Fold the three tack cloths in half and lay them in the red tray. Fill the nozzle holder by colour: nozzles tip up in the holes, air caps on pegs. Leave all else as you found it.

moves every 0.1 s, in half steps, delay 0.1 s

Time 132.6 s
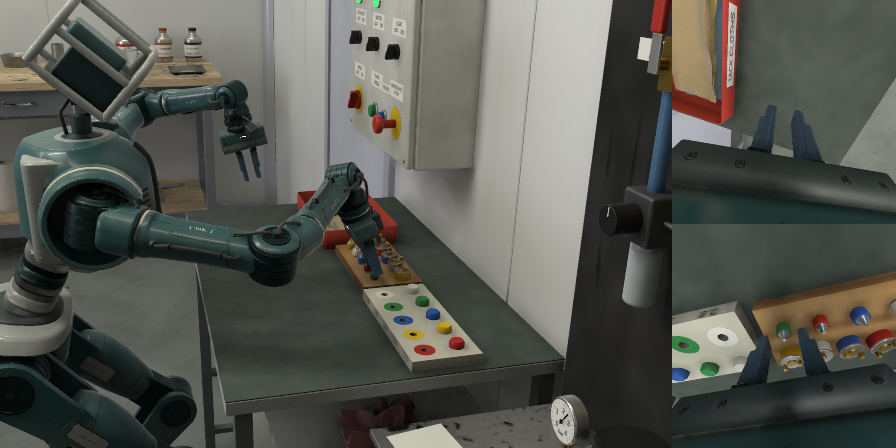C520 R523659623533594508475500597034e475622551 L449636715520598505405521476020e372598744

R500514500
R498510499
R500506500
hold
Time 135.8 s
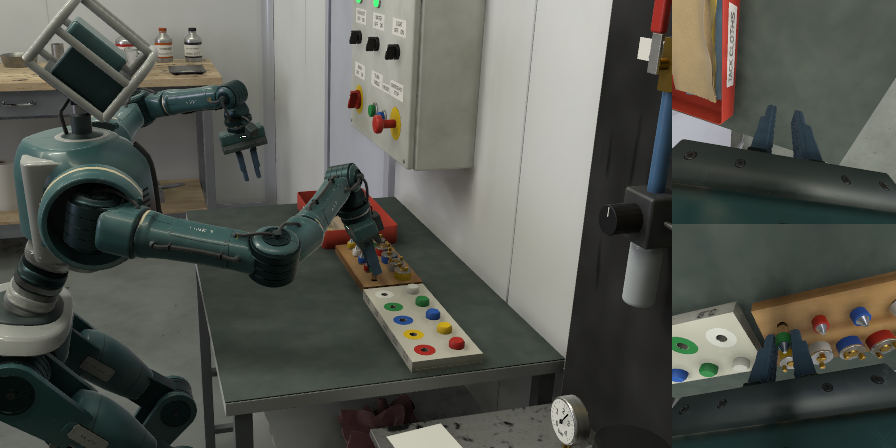C520 R523658623533594508475500597018e475621551 L449636715520598505405521476020e372598744

R500480500500500500497
R500488500500500500497
R500494500
R500498500500500500497
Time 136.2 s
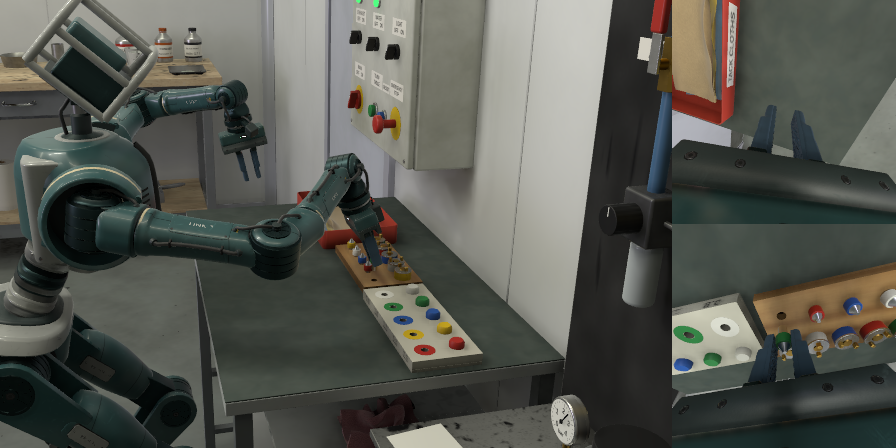C520 R523653623533594508475500597018e475618551 L449636715520598505405521476020e372598744

R500500500500500500497
R500500500500500500497
R501500496500500500497
R504500486500500500497
R507500475
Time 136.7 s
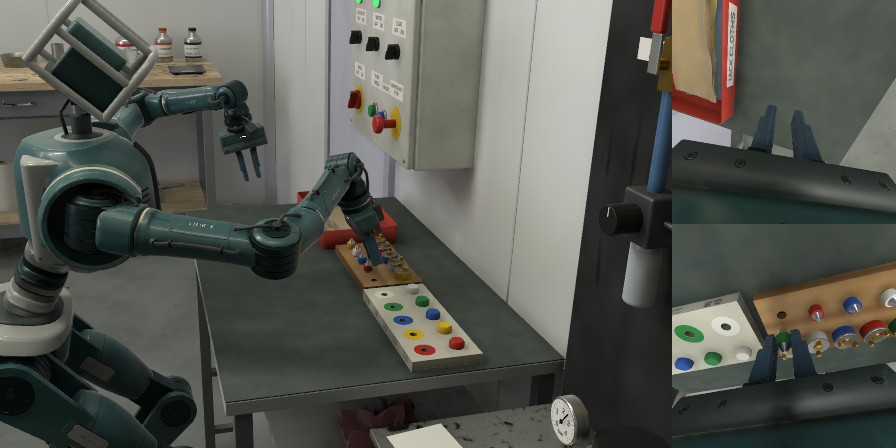C520 R523653623533594508475500597018e475618551 L449636715520598505405521476020e372598744

R507500465
R510500455500500500497
R512500445500500500497
R514500438
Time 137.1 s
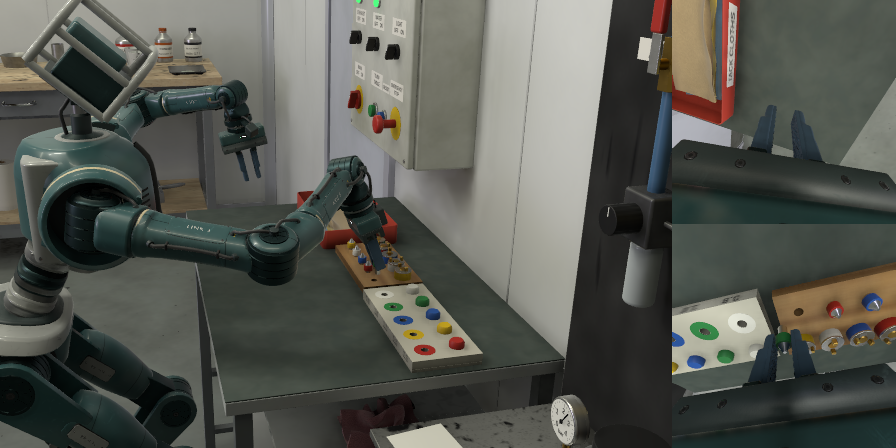C520 R525653616533594509475500597018e474619545 L449636715520598505405521476020e372598744

R515500436
R515504436500500500497
R512508437499500502497
R513510441499500502497
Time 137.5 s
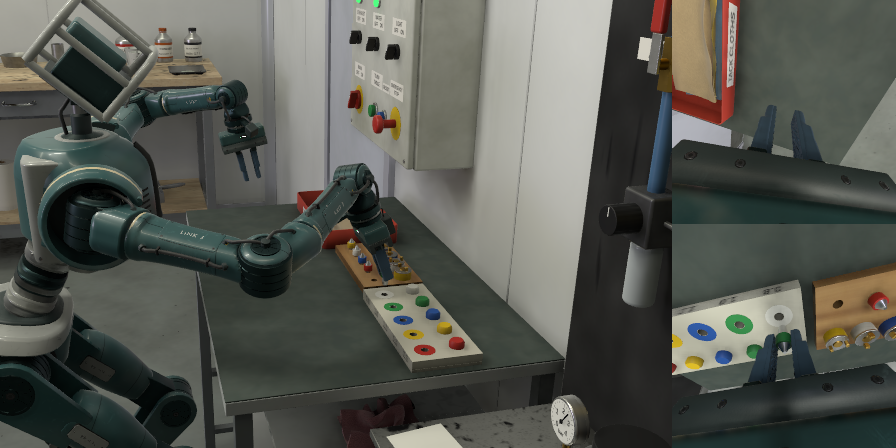C520 R528653602533594509475500597018e472620535 L449636715520598505405521476020e372598744

R513510452500500500497
R510510463500500500497e491494473
R505508472500500500497e493494480
R505504483500500500497
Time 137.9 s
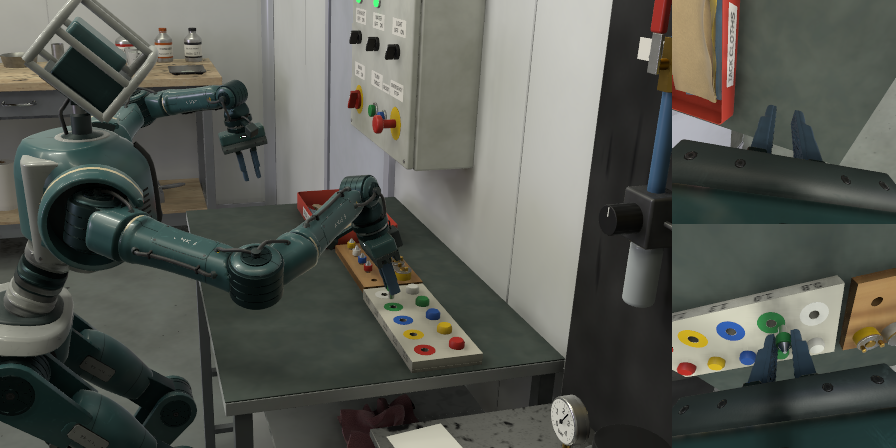C520 R530655592533594509475500597018e469620527 L449636715520598505405521476020e372598744

R500502492
hold
R500500500
hold
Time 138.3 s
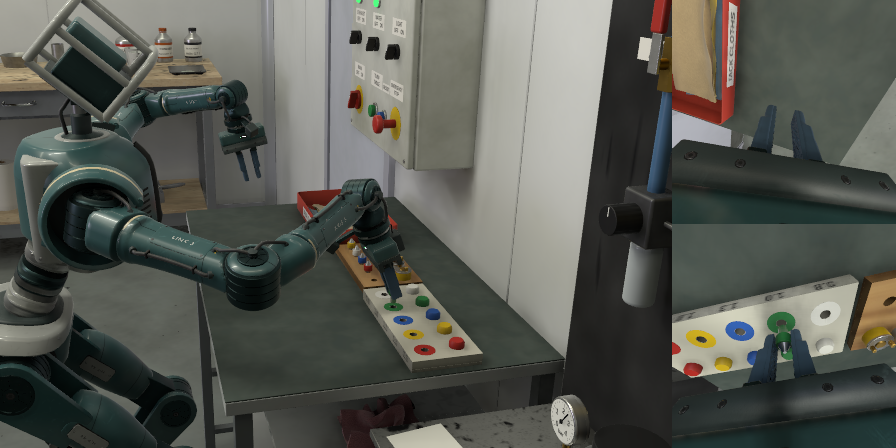C520 R531656589533594509475500597018e469620525 L449636715520598505405521476020e372598744

R500502500500500500497
R500504500500500500497
R500508500500500500497
R501508498500500500497
R501506498500500500497
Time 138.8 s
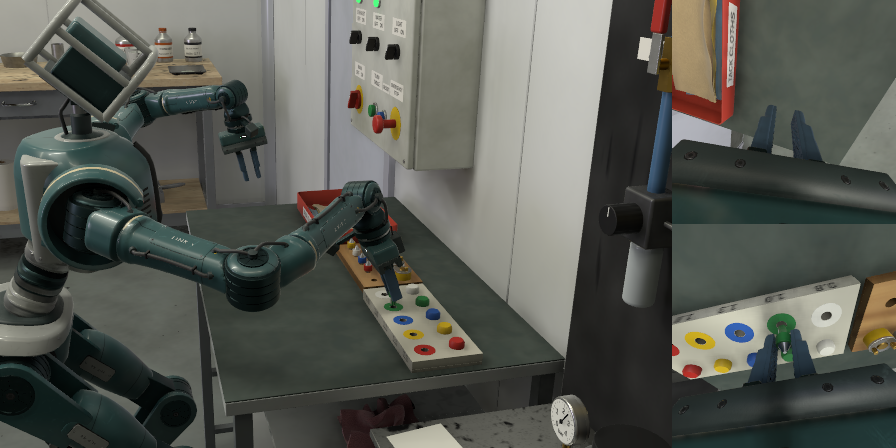C520 R531657589533594509475500597018e469620525 L449636715520598505405521476020e372598744

R500502500500500500497
hold
R500500500500500500497
R500500500501500498497
R500500500501500498497
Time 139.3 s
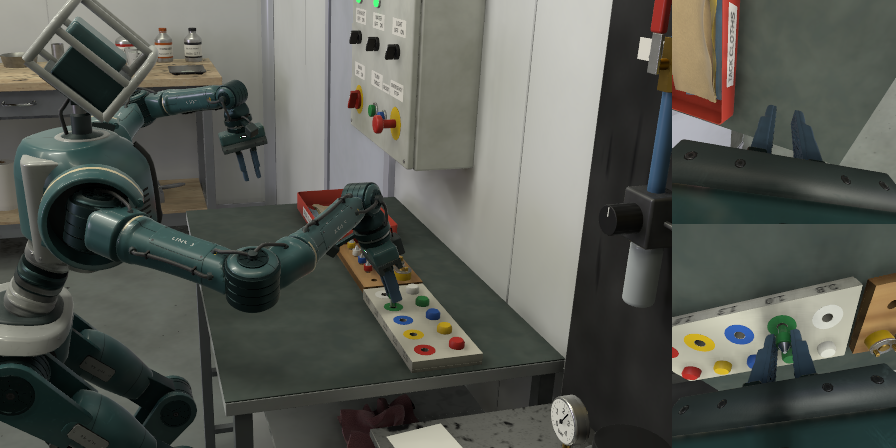C520 R531658589533594509475500597018e468621525 L449636715520598505405521476020e372598744

R500498500500500500497
R500500500500500500497
R500504500500500500497
R498508499500500500497
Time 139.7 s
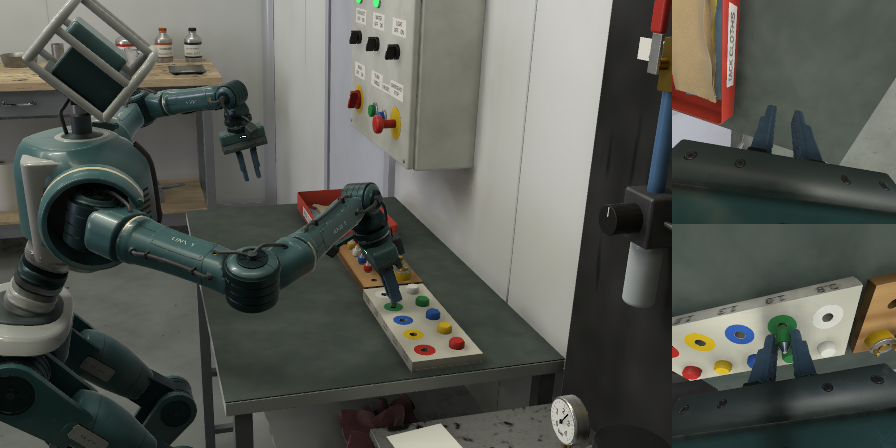C520 R531657589533594509475500597018e468621525 L449636715520598505405521476020e372598744

R498508499500500500497
R500508500500500500497
R500510500
R500510500
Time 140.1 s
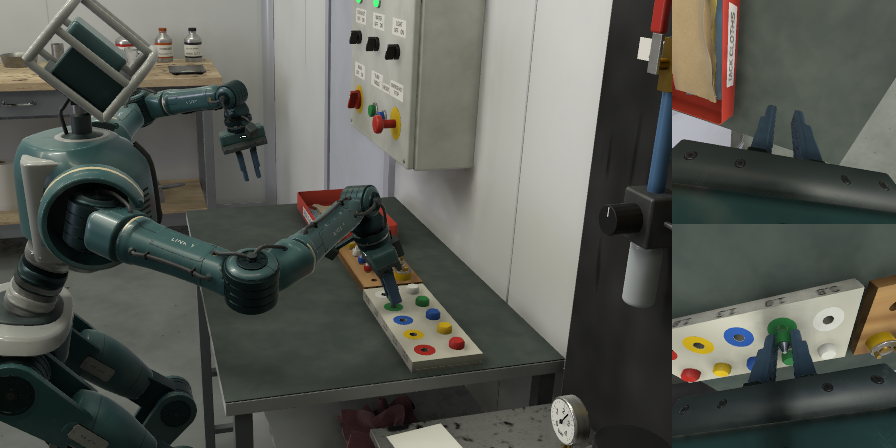C520 R531659589533594509475500597018e468622525 L449636715520598505405521476020e372598744

R500506500500500500497
R500506500500500500497
R500502500500500500497
R500500500500500500497
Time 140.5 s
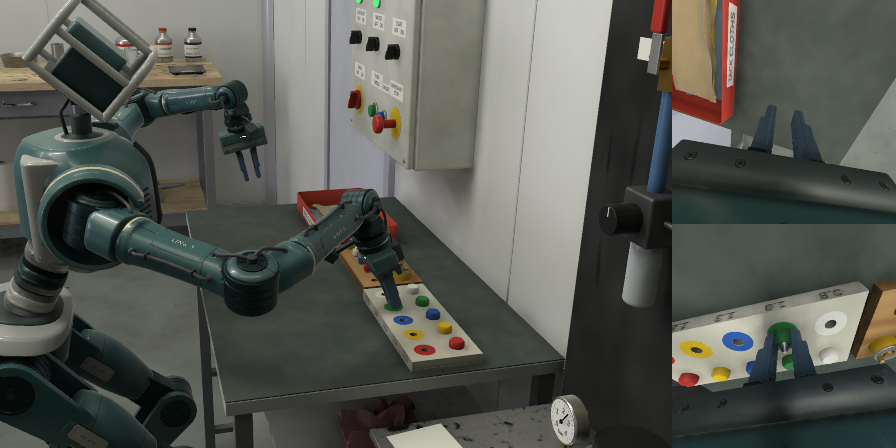C520 R531661589533594509475500597018e468622525 L449636715520598505405521476020e372598744

R500498500500500500497
hold
R500500500500500500497
R500500500500500500516
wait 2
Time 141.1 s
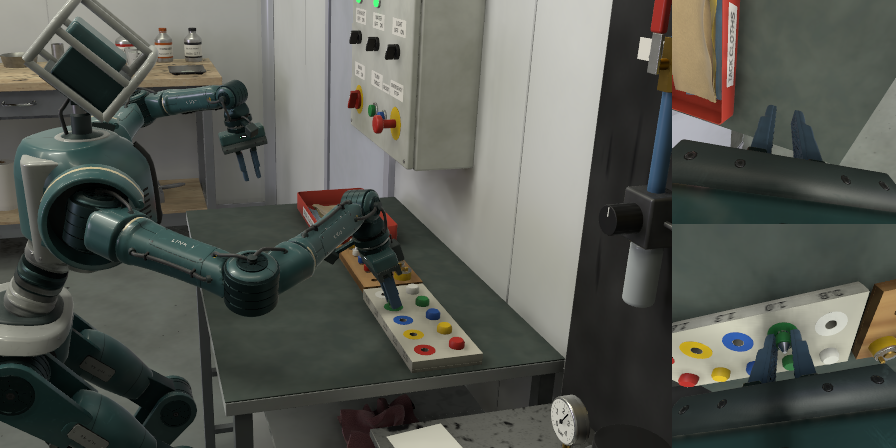C520 R531661589533594509475500597019e468622525 L449636715520598505405521476020e372598744

hold
hold
hold
R500494500
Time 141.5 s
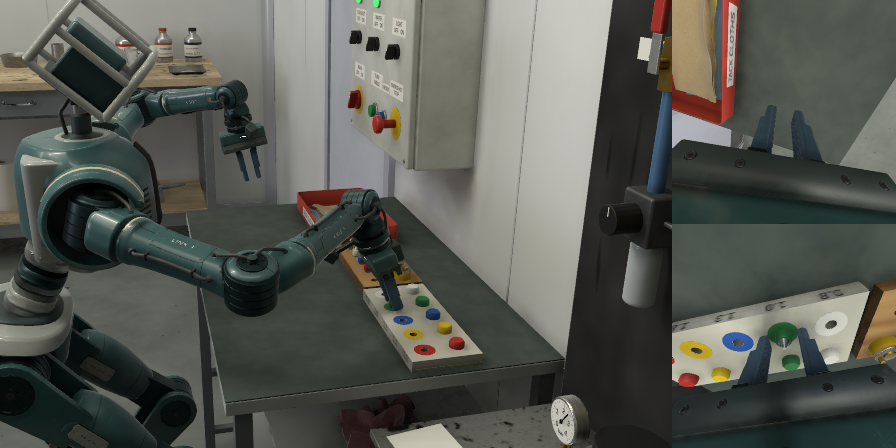C520 R531661589533594509475500597034e468622525 L449636715520598505405521476020e372598744

R500486500
R500474500
R499468502
R497466512
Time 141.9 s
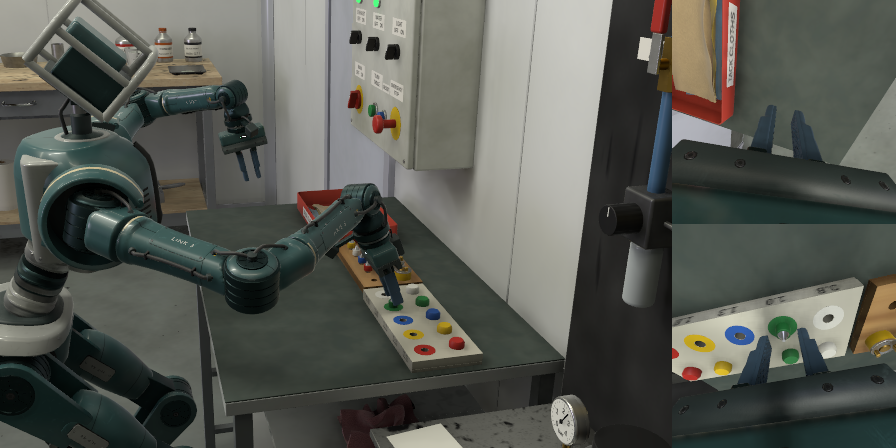C520 R531657589533594509475500597034e468621525 L449636715520598505405521476020e372598744

R493470525
R490478545
R489486559
R485494573
